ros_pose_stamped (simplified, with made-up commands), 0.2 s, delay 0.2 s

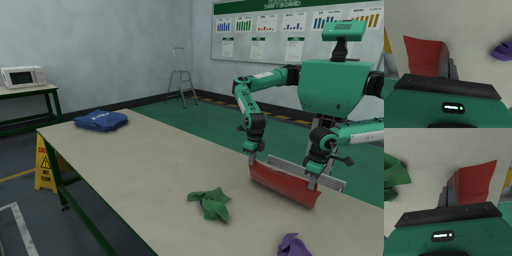R 717 -117 927, -4 0 -100, -100 1 4, 2. L 717 144 928, -4 -1 -100, 100 0 -4, 2. Base. Camera 1563 296 1459, -67 -64 -37, -69 72 0
right_pose: {position: {x: 0.7172, y: -0.1168, z: 0.9267}, orientation: {x: 0.704, y: -0.710, z: -0.014, w: 0.016}}
right_gripper: {position: 0.0022}
left_pose: {position: {x: 0.7175, y: 0.1441, z: 0.9285}, orientation: {x: -0.708, y: -0.705, z: 0.017, w: 0.013}}
left_gripper: {position: 0.0020}
base: {forward: 0.0000, left: 0.0000, turn_left: 0.000}

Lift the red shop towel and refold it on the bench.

right_pose: {position: {x: 0.6824, y: -0.1185, z: 0.9282}, orientation: {x: 0.698, y: -0.715, z: 0.032, w: -0.030}}
right_gripper: {position: 0.0054}
left_pose: {position: {x: 0.6878, y: 0.1431, z: 0.9282}, orientation: {x: -0.712, y: -0.701, z: -0.030, w: -0.034}}
left_gripper: {position: 0.0036}
